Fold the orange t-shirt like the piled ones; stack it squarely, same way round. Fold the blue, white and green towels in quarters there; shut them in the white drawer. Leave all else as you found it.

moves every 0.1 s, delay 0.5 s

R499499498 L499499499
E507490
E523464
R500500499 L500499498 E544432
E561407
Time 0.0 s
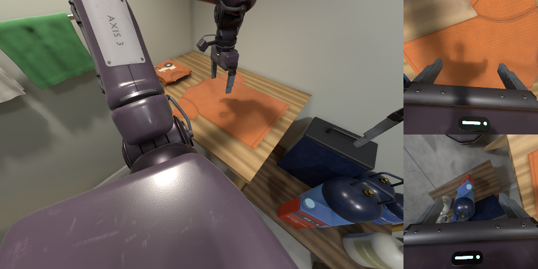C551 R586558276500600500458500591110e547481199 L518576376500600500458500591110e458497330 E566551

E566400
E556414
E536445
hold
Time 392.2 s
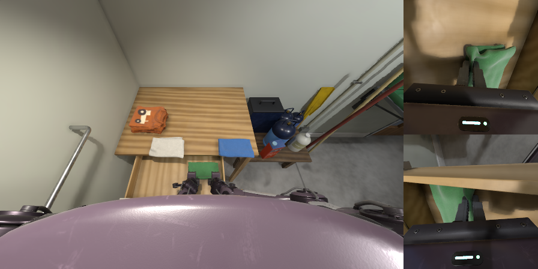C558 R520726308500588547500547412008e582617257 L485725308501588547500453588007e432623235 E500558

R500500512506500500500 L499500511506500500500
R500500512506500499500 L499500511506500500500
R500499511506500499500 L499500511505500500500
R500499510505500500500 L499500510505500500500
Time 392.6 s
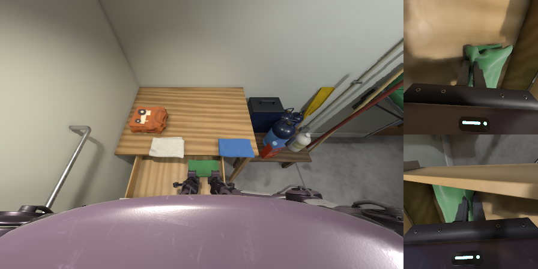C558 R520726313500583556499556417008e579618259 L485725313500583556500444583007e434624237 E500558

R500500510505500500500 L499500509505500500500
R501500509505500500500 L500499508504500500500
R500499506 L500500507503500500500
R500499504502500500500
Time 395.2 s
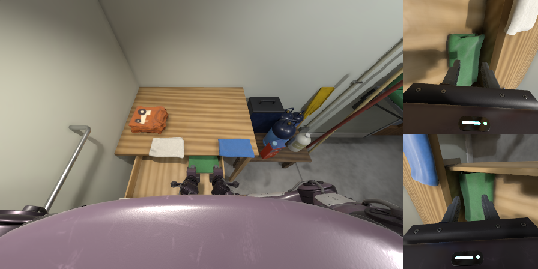C558 R521700314500572569500569428041e589612263 L487700314501572569500431572041e424622232 E500558

R522495505504500499500 L522494504503500500500
R524495504504500500500 L523495504503500500500
R524496504503500500500 L522496504503500500500
R524497504502500500503 L523497504502500500503
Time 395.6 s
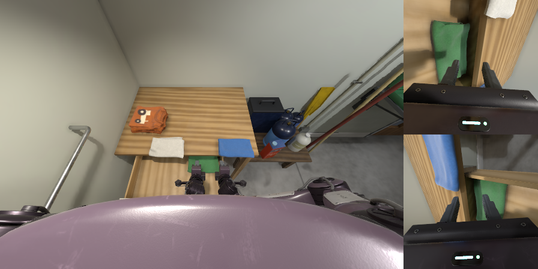C558 R529691317500566575499575434045e595608264 L494691317500565576500424565045e428623233 E500558

R523497504502500500500e513488500 L522498504502500500500
R522498504502500500500 L521498504502500500500
R521499504 L520498503
R519499503501500500500 L518499503501500500500
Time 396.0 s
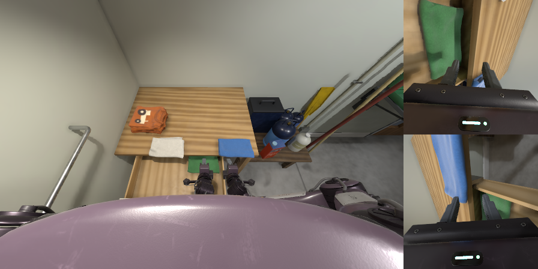C558 R539689319500562579500579438045e601604263 L504689319500562579500421562045e437624235 E500558

R511499502 L511499501
R502499500
hold
hold
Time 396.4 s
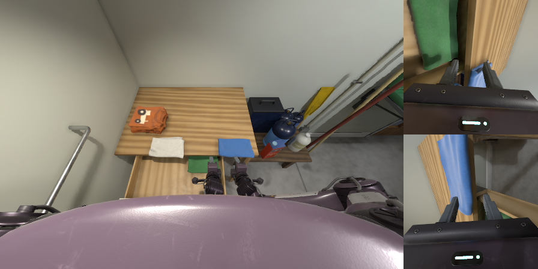C558 R549689321500560580500580440048e606599262 L514688321500559580500420559048e447624238 E500558

hold
hold
hold
B500496500
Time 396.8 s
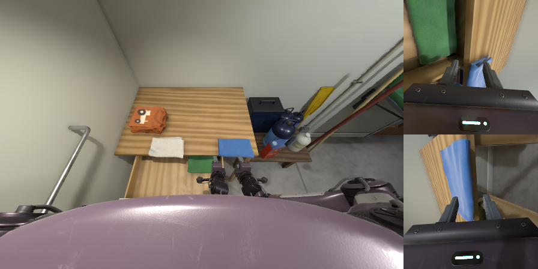C558 R553688322500559581499581441048e609596261 L518688322500559581501419559048e452624239 E500558

B500486500
B500473500
B500465500
B500465500
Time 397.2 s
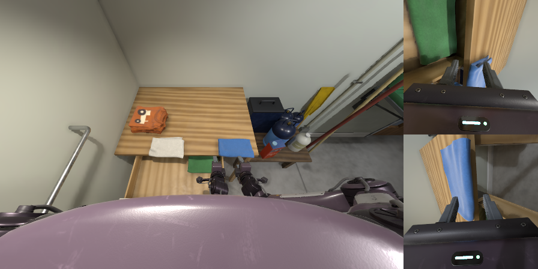C558 R553688322500559581499581441048e609596261 L518688322500559581501419559048e452624239 E500558

L503500500500500500500 B500473500
B500486500
L491499499
hold
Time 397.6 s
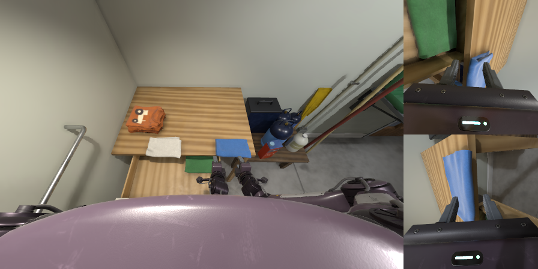C558 R555688322500559581500581441048e610596261 L519688322500559581500419559048e453624239 E500558

hold
hold
hold
hold
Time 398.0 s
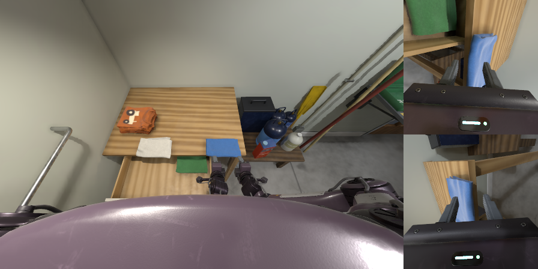C558 R551689322499559581499581441048e605596261 L516688322500559581501419559048e448624239 E500558

hold
hold
L497499499
hold
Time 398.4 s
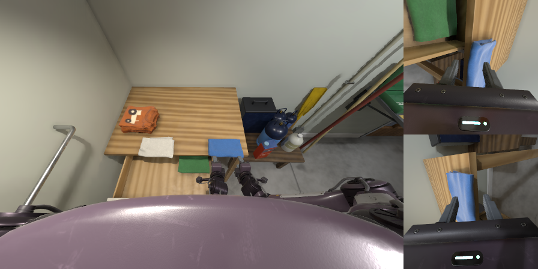C558 R554688322500559581500581441048e610597261 L519688322500559581500419559048e453624239 E500558

R500501502 L500501502
R501502505501501499500 L500503505501500500500
R499503508 L500504507
R498504509501500500500 L499505508
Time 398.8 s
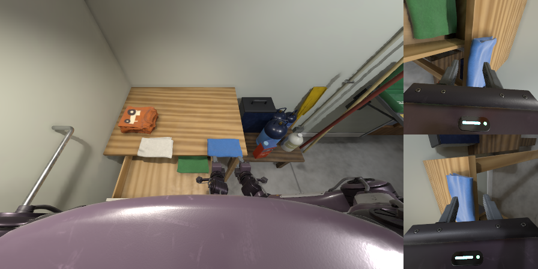C558 R553688322500559581499581441048e609597261 L518688322500559581500419559048e452624239 E500558

R498502506 L498503506e500499509
Le496500512
R499499499500500499503 L499499499501500500503e495500512
R499501502 L499501502e498499511
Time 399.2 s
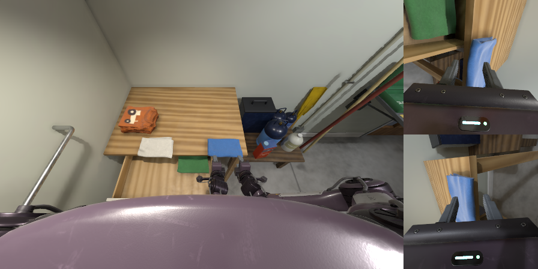C558 R553689324501558581500581442048e608597261 L518689324500558581500419558048e453624240 E500558

R498504507501500500500 L499504507
R498506511 L499506511
R499507511500500500503 L499507512
R500506511 L499506511
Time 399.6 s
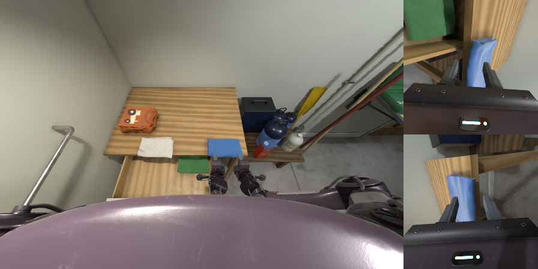C558 R553690326501558582500582442048e607598262 L518690326500558581500419558048e453623243 E500558

R499505510 L500506509
R499505508 L500505508
R499504506 L499504507
R499502504 L498502504e501498508
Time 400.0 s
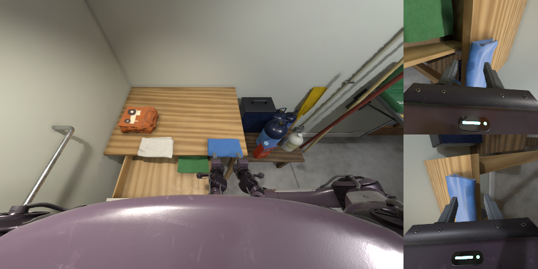C558 R553693330501557582500582443051e606599263 L518693330500558582500418558051e453623247 E500558

L499500501
hold
R499499498500500500460 L499500499500500499460
R499499498500500500460 L500499499501500500460
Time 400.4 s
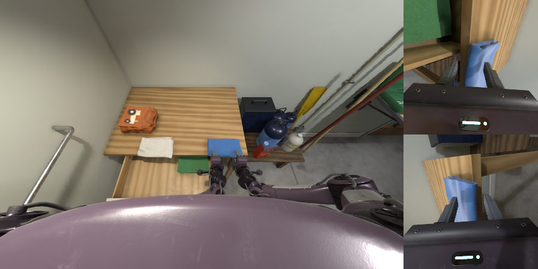C558 R553696334501557582500582443051e604600264 L518696334500558582500418558051e456622250 E500558

R499499499500500500460 L499499499501500500460
L499499499500500500460
L499499499500500500465
hold
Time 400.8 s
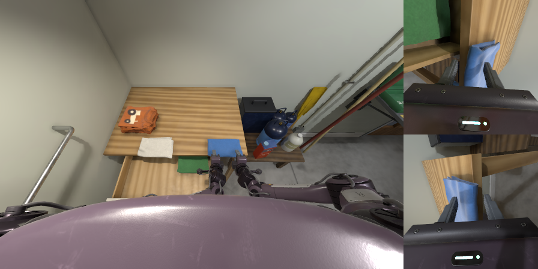C558 R553696335501557582500582443051e603601264 L518696335500558582500418558051e456622251 E500558

R499499499500500500462
hold
hold
hold
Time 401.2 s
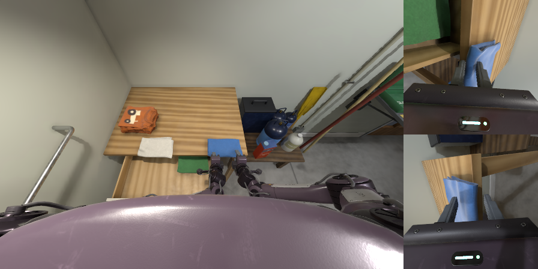C558 R553696335501558582500582442045e603601264 L518696335500557582500418557014e456622251 E500558

hold
hold
hold
hold
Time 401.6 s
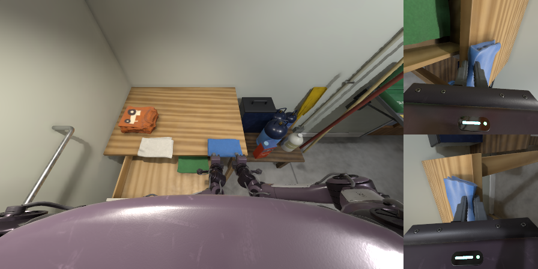C558 R553696335501558582500582442012e603601264 L518696335500557582500418557008e456622251 E500558

R500495497 L499495497
R500489495 L499490495
R499486495 L498487494
R499486494 L498486493
R499486491 L498486491500500500500
R499485489 L498486489499500500500
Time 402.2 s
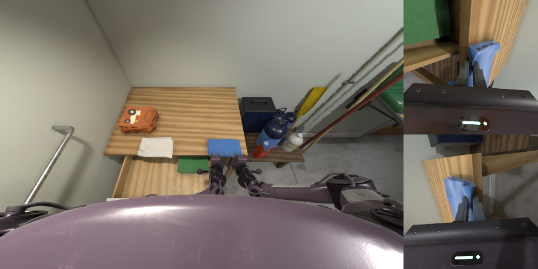C558 R553696335501558582500582442008e603601264 L518696335500557582500418557008e456622251 E500558

R498485486500500500500e508492499 L498485487499500500500
R497486484499500500500 L497486484499500500500
R496487483498500500500 L496487483499500500500
R496487483 L495487482498500500500
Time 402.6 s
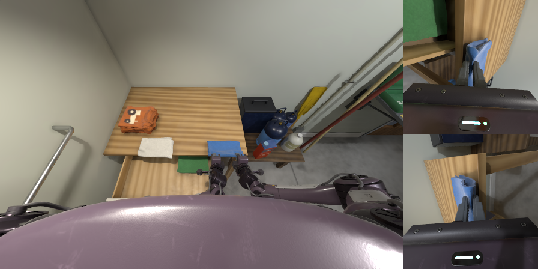C558 R553690333501558582500582442008e606598263 L518690333500557582500418557008e453623250 E500558

R494487482499500500500 L493487482498500500500
R491488481498500499500 L490489481498500500500
R486489481498500499500 L486489481498499500500
R482489481498500500500 L482489482498499500500
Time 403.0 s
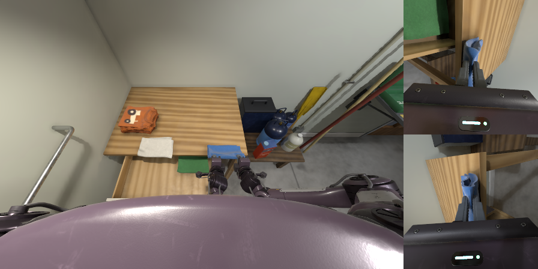C558 R552684326501559581500581441008e610595262 L517684326501559581500419559008e448623247 E500558

R479491483498500500500 L479491483498500500500
R478493485498500500500 L478493486
R477496490e486512506 L477496491499500500500e479497499
R477498495499500500500 L477498495
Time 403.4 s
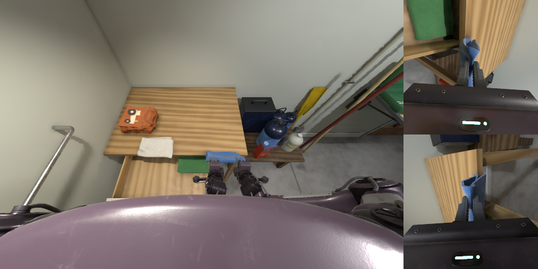C558 R549679319500562579500579438008e612594260 L514679319501562579500421562007e443624244 E500558

R475499498 L475499498499499500500
R474499498 L474500498
R472499498499500500500e479519496 L472500498
R471499497e478521488 L471499498499500500500
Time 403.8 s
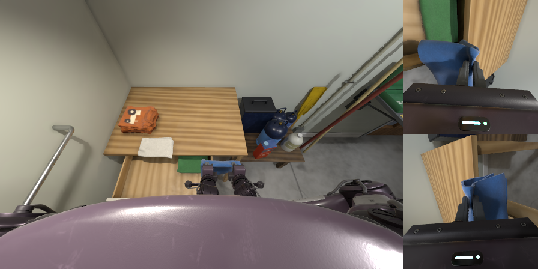C558 R541675312500564577500577436008e609598260 L506675312501564577500423564007e434624240 E500558

R471499497e477520486 L471499498
R472499498e476518487 L472500498
R473500499e476517488 L473500498
R475500499499500500500e476515488 L474500499
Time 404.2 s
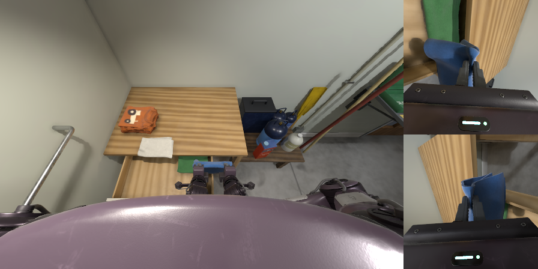C558 R530675311500565576500576435008e601604262 L495675311500565576500424565007e424622239 E500558

R477500499e477513487 L476501500
R478502499e477511486 L478502500
R479507499500500500500e477510486 L479507500
R480512499 L481513500
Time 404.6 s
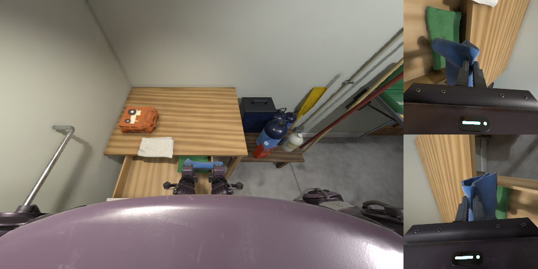C558 R517675311500565576500576435008e591613257 L482675311500565576500424565007e412617239 E500558

R485515500 L485516500
R492516501 L491516500
R497516500 L497516500
R500516499 L500515500
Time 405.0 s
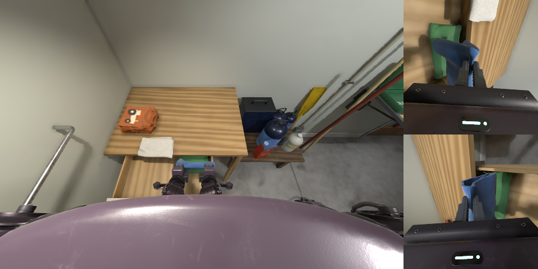C558 R507676311500566575500575434008e581619251 L472676311500565576500424565007e403612238 E500558

R501515499 L501515499
R501515499 L501515499
R501515499 L501514499
R501513500 L500512500
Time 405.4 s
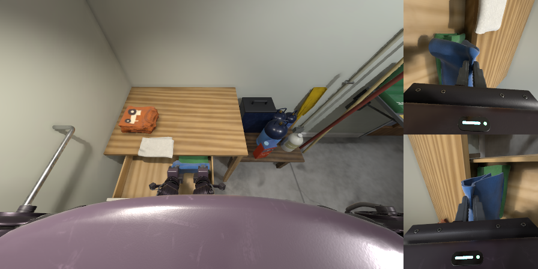C558 R501684311501565576500576435008e573622248 L466684311501565576500424565007e400610237 E500558

R501507500 L500507500
L501502499
hold
hold
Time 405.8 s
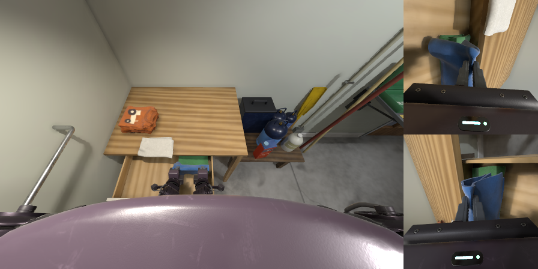C558 R501690311500565576500576435008e572622247 L466691312500565576500424565007e401611237 E500558

hold
hold
L501499499
R502499499
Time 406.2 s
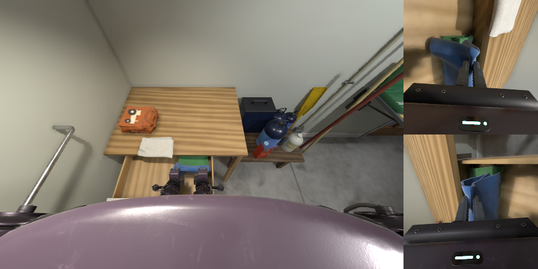C558 R501693312500565576500576435008e571622247 L466693312500565576500424565007e403612237 E500558

hold
hold
hold
hold
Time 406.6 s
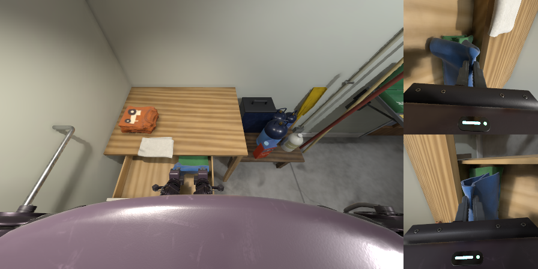C558 R501693312500565576500576435008e571622247 L466693312500565576500424565007e403612238 E500558

hold
hold
hold
hold
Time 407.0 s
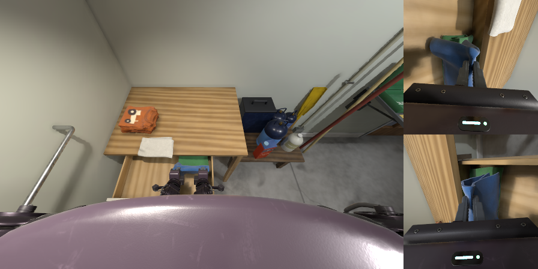C558 R501693312500565576500576435008e571622247 L466693312501565576500424565007e403612237 E500558

R501501500 L501501500
R501506502 L501506502
R500511504 L501511504
R500514504 L501513504
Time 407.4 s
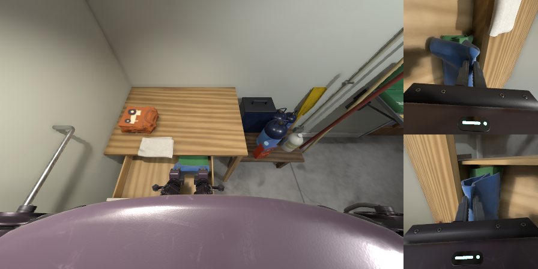C558 R501693312500565576500576435008e571622247 L466693312501565576500424565007e403612237 E500558

R501514502 L500514502
R501513498498500500500 L500513498498500500500
R501511494497500500500 L501511494497500500500e502501504
R500510489494500500500 L500510490495500500500
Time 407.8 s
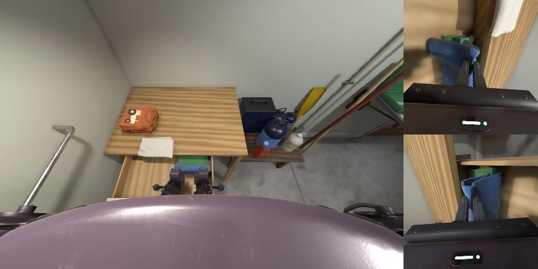C558 R502695313501565576500576435008e571622247 L467695313500565576500424565007e404613238 E500558

R500510486492500500500 L500509487492500500500
R501509486491500500500 L500509485491500500500
R501509486491500500500 L501509485491500500500
R501508486491500500500 L501508486491500501500
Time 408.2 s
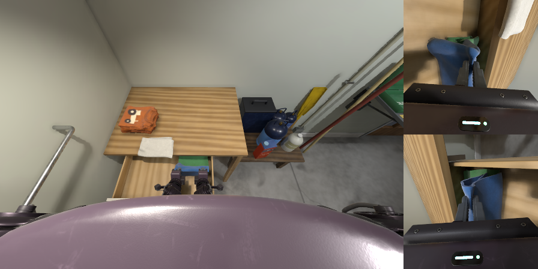C558 R502701313501566575500575434008e568623247 L467702313500567575500425567007e407614238 E500558

R501507487491500500500 L500507488491500500500
R500507488490500500500 L500506488490500500500
R500507488489500500500e505499499 L500507488489500500500
R501507488490500500500 L500507488490500500500
